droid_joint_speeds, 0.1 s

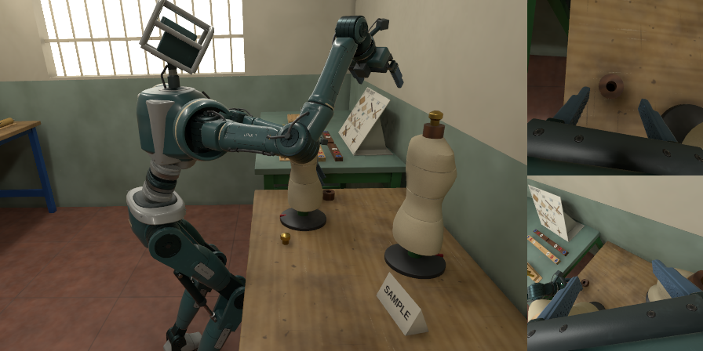R joints 89 69 -32 87 -95 98 0, 490 -447 514, 73 21 -65, 27 -96 -1, 110. L joints 73 2 -87 69 -122 59 32, 558 -118 84, 38 -33 -86, -65 -76 1, 76. Torso joints 349. Base. Camera -302 -1218 651, 44 82 -37, 88 -48 -2

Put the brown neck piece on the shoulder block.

[-0.10, 0.27, 0.07, 0.10, 0.03, -0.05, 0.07, 0.00, -0.01, -0.04, 0.00, -0.06, 0.00, -0.01, -0.01, 0.31, 0.000, 0.000, 0.000, 0.00]
